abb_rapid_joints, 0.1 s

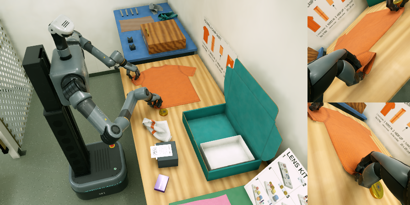R joints 31 52 -58 119 31 -56 39, 510 -71 15, -1 0 -100, 82 57 -1, 5, tips 18 41 118, 25 61 122, 6 66 123, -14 67 121. L joints -14 79 -27 135 23 -43 52, 426 272 16, 0 -1 -100, -97 23 0, 11, tips 18 -38 120, 25 -63 123, 6 -67 123, -14 -67 121. Torso joints 636. Base. Camera 311 -1286 1214, 12 72 -69, 97 -22 -6
T_ROB_R: MoveAbsJ [30.8,52.2,-58.4,119.3,30.6,-56.1,38.6], vmax, fine, tool0;
T_ROB_R: g_MoveTo 5.5;
T_ROB_R: Set_thumb [18.3,41.5,118.5];
T_ROB_R: Set_index [24.8,60.8,122.0];
T_ROB_R: Set_middle [5.6,66.1,122.6];
T_ROB_R: Set_ring [-14.3,66.5,121.1];
T_ROB_L: MoveAbsJ [-14.3,79.3,-26.5,134.8,22.6,-42.8,52.3], vmax, fine, tool0;
T_ROB_L: g_MoveTo 11.3;
T_ROB_L: Set_thumb [18.0,-37.5,120.1];
T_ROB_L: Set_index [25.1,-63.5,122.7];
T_ROB_L: Set_middle [5.6,-67.2,122.8];
T_ROB_L: Set_ring [-14.3,-66.6,121.0];
Set_torso [635.7];
Set_base [0.0,0.0,0.0];

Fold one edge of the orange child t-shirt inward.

T_ROB_R: MoveAbsJ [31.0,51.9,-58.6,118.8,30.9,-56.3,38.5], vmax, fine, tool0;
T_ROB_R: g_MoveTo 0.0;
T_ROB_R: Set_thumb [18.7,44.7,118.2];
T_ROB_R: Set_index [24.1,56.5,121.8];
T_ROB_R: Set_middle [5.6,62.1,122.2];
T_ROB_R: Set_ring [-14.3,62.5,121.1];
T_ROB_L: MoveAbsJ [-13.7,79.0,-27.1,134.3,23.0,-43.0,52.0], vmax, fine, tool0;
T_ROB_L: g_MoveTo 0.0;
T_ROB_L: Set_thumb [18.8,-44.2,118.0];
T_ROB_L: Set_index [24.5,-58.1,121.4];
T_ROB_L: Set_middle [5.6,-63.5,122.1];
T_ROB_L: Set_ring [-14.3,-63.0,121.0];
Set_base [-0.2,0.0,0.0];
